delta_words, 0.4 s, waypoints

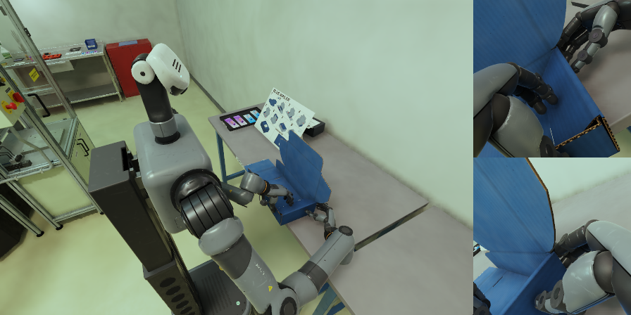R 287 797 577, -60 34 72, 75 -6 65, 47, tips 16 28 126, 28 92 127, 6 90 125, -17 96 121. L 161 793 596, 18 98 -8, -91 14 -39, 65, tips 16 -4 124, 27 -87 125, 6 -85 125, -16 -85 121. Base. Camera 1737, -3 64 77, 100 5 0

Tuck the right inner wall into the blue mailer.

R left 6 down 6 away 2 tipaway 0 close 29t501504496i498476496m500481498r502477500 L right 7 down 30 near 14 tipnear 11 cw 5 tipleft 6 close 11t501493500i500501500m500500500r500500500 B500500501
